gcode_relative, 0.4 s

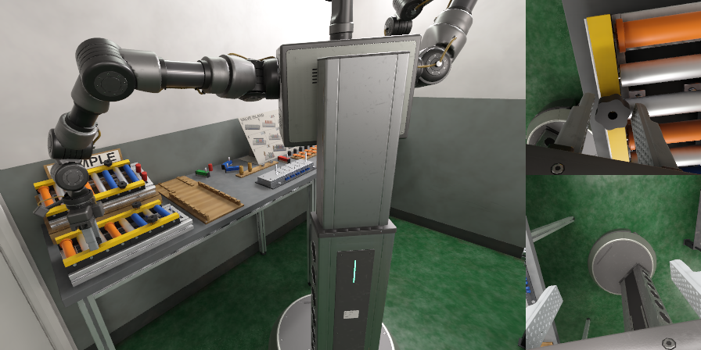R 317 -284 423, 0 0 -100, -62 -78 0, 110. L -131 739 98, 0 0 -100, 93 37 0, 39. Base. Camera -768 235 525, 93 1 -38, -2 -100 -7

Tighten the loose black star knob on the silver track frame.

T2 G91 G1 X-0.3 Y-0.1 Z-0.2 A0.0 B0.0 C50.1 S38.6
